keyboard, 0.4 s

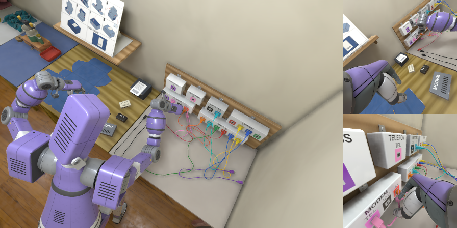R 160 1134 719, 18 83 53, 95 0 -31, 16, tips 13 23 125, 15 65 125, 6 43 74, -10 40 66. L -435 990 669, 1 100 0, -77 0 -63, 15, tips 15 -25 124, 15 -68 125, 6 -43 75, -10 -40 67. Base. Camera 1251, 9 86 50, 99 -10 0

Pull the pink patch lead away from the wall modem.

R> d16 f2 s12 k2 q8 x7 thumb 1 3 0 L> a2 r1 s4 B 0 0 0.1
